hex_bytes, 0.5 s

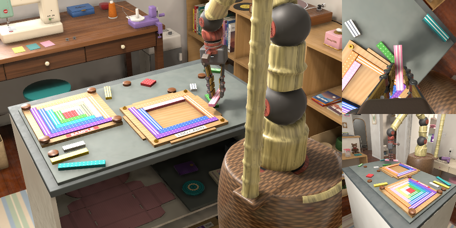R 146 834 1609, 8 100 -6, 93 -9 -36, 24. Base. Camera 920, -2 50 87, 100 3 0

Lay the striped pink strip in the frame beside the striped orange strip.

6D86117D676384E371DD3800800800
